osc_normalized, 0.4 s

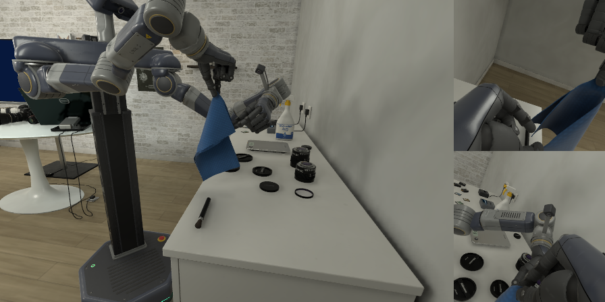R 523 176 315, -25 32 -91, -15 92 36, 0, tips 16 39 126, 17 51 126, 6 45 63, -10 43 56, -22 42 51. L 533 242 216, -32 -79 -53, -93 38 0, 5, tips 15 -32 124, 16 -61 125, 7 -44 74, -10 -40 66, -22 -39 60. Camera 1041 -164 346, -77 56 -31, 58 81 3

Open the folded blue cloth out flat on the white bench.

[0.000, 0.000, 0.000, 0.000, 0.000, 0.000, 0.99, 0.000, 0.000, 0.000, 0.000, 0.000, 0.000, 0.000, 0.000, 0.000, 0.000, 0.000, 0.000, 0.000, 0.000, 0.000, 0.005, -0.012, -0.011, -0.002, 0.002, -0.125, 0.88, 0.000, 0.000, 0.000, 0.000, 0.000, 0.000, 0.000, 0.000, 0.000, 0.000, 0.000, 0.000, 0.000, 0.000, 0.000]
